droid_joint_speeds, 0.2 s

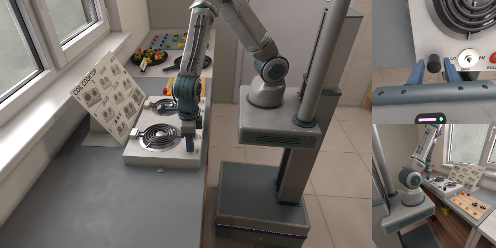R joints -16 34 44 115 -33 45 -107, 343 354 88, 0 0 -100, 13 -99 0, 39. Torso joints 484. Base. Camera 214 989 668, 17 -78 -60, -98 -18 -4

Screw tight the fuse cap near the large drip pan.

[0.16, 0.10, 0.23, -0.01, -0.20, 0.09, -0.85, 0.65, 0.000, 0.000, 0.000, 0.00]
